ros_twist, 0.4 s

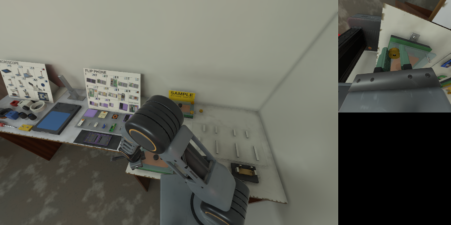R 265 322 862, -1 0 -100, 96 28 -1, 24. Base. Camera 16 163 1583, 64 -2 -77, -4 -100 0

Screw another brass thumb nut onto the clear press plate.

twist: {linear: {x: -0.003, y: 0.001, z: 0.000}, angular: {x: -0.01, y: -0.01, z: -1.42}}
gripper: {position: 0.039}
cmd_vel: {linear: {x: 0.000, y: 0.000}, angular: {z: 0.000}}
